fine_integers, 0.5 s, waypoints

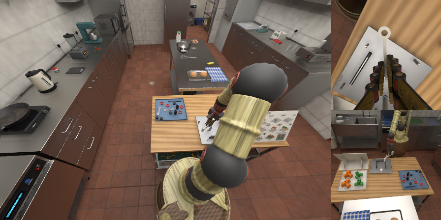R 325 -367 1019, 0 0 -100, 98 20 0, 4. Base. Camera 44 155 1792, 57 -26 -78, -42 -91 0
32484,-36684,101934,19828,24344,58,386,0,0,0

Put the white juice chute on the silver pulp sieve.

25025,-39736,101932,26147,17436,31,0,12,14,0
